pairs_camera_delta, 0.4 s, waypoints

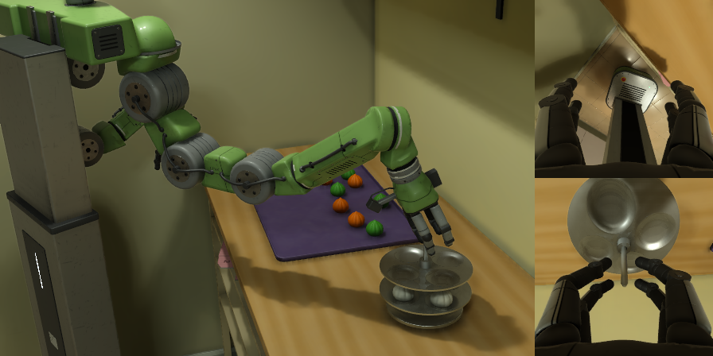R 321 116 1378, 43 81 40, -14 -37 92, 32, tips 19 -24 147, 18 24 147, -18 24 146, -18 -24 146. L -256 -30 2106, 6 92 38, 83 17 -53, 126, tips 18 74 147, 18 -74 147, -18 -74 147, -18 74 147. Base. Camera 1663, -6 -92 -38

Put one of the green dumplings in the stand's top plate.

R: position x=-5 y=-76 z=-17 rotation rx=+0.0 ry=-0.1 rz=+0.1 grip=+1 thumb thumb_x=+0 thumb_y=-2 thumb_z=+0 index index_x=+0 index_y=+2 index_z=+0 middle middle_x=+0 middle_y=+2 middle_z=+0 ring ring_x=+0 ring_y=-2 ring_z=+0 | L: position x=+0 y=+0 z=+0 rotation rx=-0.1 ry=+0.0 rz=+0.0 | base forward=+0 left=+0 turn_left=+0.0
